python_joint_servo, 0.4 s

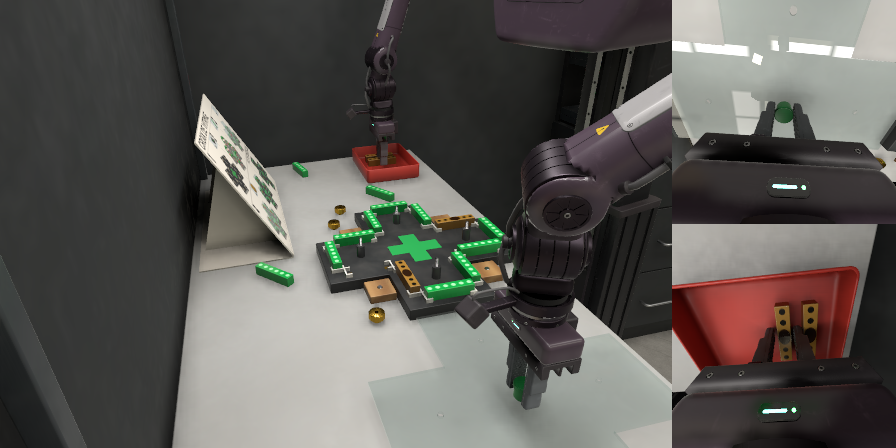R joints 55 99 -128 94 -17 1 -83, 121 -559 21, 0 0 -100, -23 -97 0, 27. L joints 77 57 -124 97 -46 -12 -63, 384 310 39, 0 0 -100, -20 -98 0, 25. Torso joints 909. Base. Camera 747 624 511, -32 -82 -46, -92 39 -6
right.servo_j([0.961, 1.726, -2.235, 1.646, -0.302, 0.016, -1.448])
right.gripper.move(0.027)
left.servo_j([1.347, 0.986, -2.164, 1.698, -0.804, -0.217, -1.105])
left.gripper.move(0.025)
torso.move(0.909)
base.move(0.000, 0.000, 0.000)

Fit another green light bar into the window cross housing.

right.servo_j([0.962, 1.802, -2.175, 1.704, -0.368, 0.006, -1.486])
left.servo_j([1.350, 0.991, -2.163, 1.704, -0.807, -0.219, -1.104])
left.gripper.move(0.000)
